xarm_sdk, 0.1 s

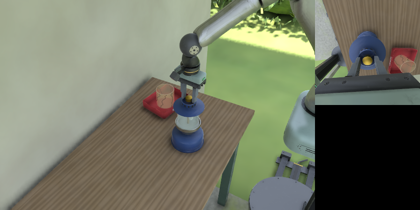R 494 288 247, 0 0 -100, 100 -9 0, 37. Base. Camera 117 1059 940, 43 -63 -65, -85 -53 -5
arm.set_servo_cartesian([493.9, 288.2, 247.1, 179.9, 0.0, 85.1])
arm.set_gripper_position(287)
base.move(0.0, 0.0, 0.0)

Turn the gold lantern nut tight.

arm.set_servo_cartesian([493.8, 288.1, 246.0, 179.9, 0.0, 111.6])
base.move(0.0, 0.1, 0.0)
